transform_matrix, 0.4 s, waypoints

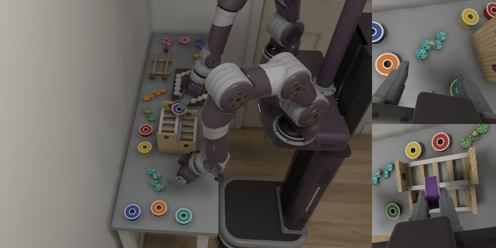R 420 -27 183, 45 15 -88, 5 -99 -15, 20. L 421 241 126, 55 -30 -78, -42 -91 6, 78. Base. Camera 351 891 1106, 4 -66 -75, -100 -6 0
right matrix: 0.894 0.053 0.445 0.420 -0.018 -0.988 0.154 -0.027 0.448 -0.145 -0.882 0.183; gripper: 0.020
left matrix: 0.726 -0.418 0.546 0.421 -0.297 -0.907 -0.300 0.241 0.620 0.056 -0.782 0.126; gripper: 0.078
base: 0.000 0.000 0.000

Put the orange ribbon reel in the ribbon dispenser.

right matrix: 0.880 -0.006 0.475 0.426 -0.007 -1.000 0.001 -0.035 0.475 -0.004 -0.880 0.180; gripper: 0.000
left matrix: 0.845 -0.176 0.506 0.437 -0.138 -0.984 -0.113 0.296 0.517 0.025 -0.855 0.095
